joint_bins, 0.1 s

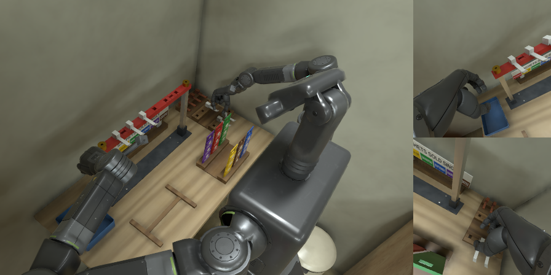R joints 81 77 -112 83 102 -27 1, 441 -483 135, -11 17 -98, 99 1 -11, 19, tips 15 24 124, 15 70 126, 6 44 74, -10 40 66, -21 39 59. L joints 83 54 -86 127 43 -71 83, 459 146 323, 14 -17 -98, -99 -1 -14, 31, tips 15 -23 125, 24 -70 125, 6 -70 125, -10 -40 66, -22 -39 59. Torso joints 375. Base. Camera -45 472 1127, 32 -59 -74, -80 -59 11

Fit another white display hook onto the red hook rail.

113 121 137 109 153 127 101 48 128 128 128 128 128 128 128 128 128 128 128 128 128 128 128 128 128 128 128 128 128 128 82 128 128 128 128 128 128 128 128 128 128 128 128 128 128 128 128 128 128 128
